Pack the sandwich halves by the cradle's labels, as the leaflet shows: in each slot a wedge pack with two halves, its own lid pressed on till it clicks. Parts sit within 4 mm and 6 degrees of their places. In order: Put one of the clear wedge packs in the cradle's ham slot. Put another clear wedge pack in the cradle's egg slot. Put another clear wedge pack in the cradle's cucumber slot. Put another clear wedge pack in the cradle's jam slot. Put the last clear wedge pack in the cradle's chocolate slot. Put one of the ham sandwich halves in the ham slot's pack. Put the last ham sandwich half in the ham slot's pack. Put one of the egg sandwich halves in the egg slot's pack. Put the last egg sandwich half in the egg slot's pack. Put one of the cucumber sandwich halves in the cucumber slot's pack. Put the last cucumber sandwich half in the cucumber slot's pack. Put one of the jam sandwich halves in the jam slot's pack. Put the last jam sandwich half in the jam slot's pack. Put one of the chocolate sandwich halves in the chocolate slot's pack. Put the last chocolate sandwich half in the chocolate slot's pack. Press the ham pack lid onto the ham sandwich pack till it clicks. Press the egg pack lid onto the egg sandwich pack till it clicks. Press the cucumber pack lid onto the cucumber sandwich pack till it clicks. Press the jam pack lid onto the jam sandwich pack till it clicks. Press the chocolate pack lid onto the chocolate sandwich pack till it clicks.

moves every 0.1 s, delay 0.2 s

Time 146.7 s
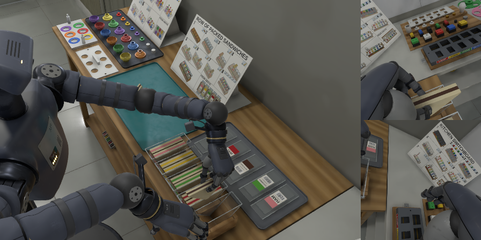C545 R503701355500600500600500500096t515488623i521606624m504606625r487607622l472604602e416634306 L526728402464591480449500586007t515469624i516439625m507455563r490457556l478458551e476711482

L502510501
hold
L500500501
L500500500500500500500
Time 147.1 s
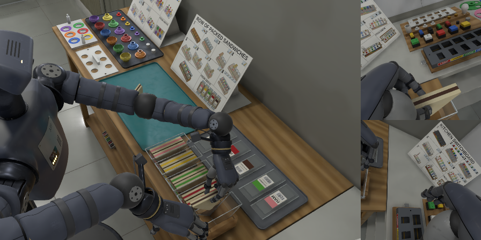C545 R503701355500600500600500500096t515488623i521606624m504606625r487607622l472604602e416634306 L528732401465591478449501586007t515469624i516439625m507455563r490457556l478458551e475712480

hold
hold
L500499501
hold
L500499501
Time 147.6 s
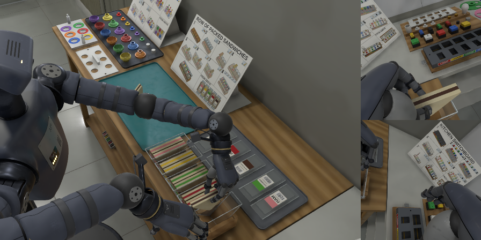C545 R503701355500600500600500500096t515488623i521606624m504606625r487607622l472604602e416634306 L528732401465591478449501586007t515469624i516439625m507455563r490457556l478458551e475713480

L500499501
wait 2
L500505500500500501500
L499512499501500502500
L499519499
L499522500
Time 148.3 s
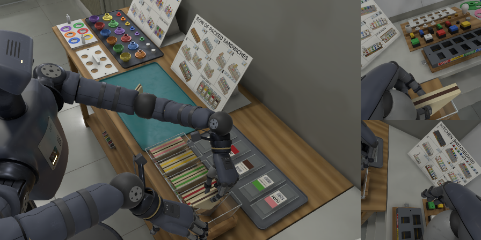C545 R503701355500600500600500500096t515488623i521606624m504606625r487607622l472604602e416634306 L528734401463591479449499586007t515469624i516439625m507455563r490457556l478458551e475713480

L499523501
L499523502t501493498i501506498
L499521502t500497499i500502499
L499517501t500501500i500499500
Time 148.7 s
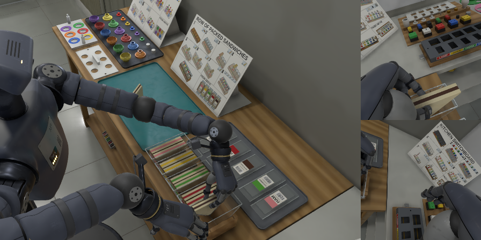C545 R503701355500600500600500500096t515488623i521606624m504606625r487607622l472604602e416634306 L528743401463591479449499586007t515469624i516439625m507455563r490457556l478458551e473718480

L500510500t500502500i500498500
L500503500t500503500i500498500
Lt500504500i500497500
Lt500506500i500494500m500500502r500502504l500500503
